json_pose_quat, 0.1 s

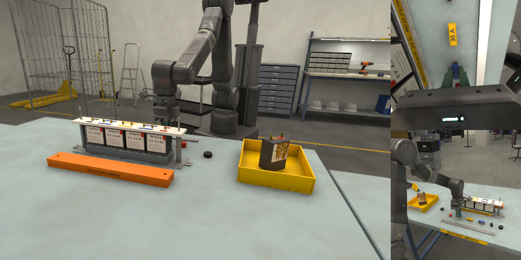R 520 37 31, 0 0 -100, -92 -40 0, 14. Base. Camera 1039 566 321, -75 -58 -33, -62 78 3
{"arm": {"position": [0.520, 0.037, 0.031], "rotation": [0.001, 0.837, -0.547, -0.001], "gripper": 0.014}, "base": [0.000, 0.000, 0.000]}

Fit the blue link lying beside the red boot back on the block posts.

{"arm": {"position": [0.524, 0.039, 0.069], "rotation": [0.000, 0.837, -0.547, 0.000], "gripper": 0.000}}
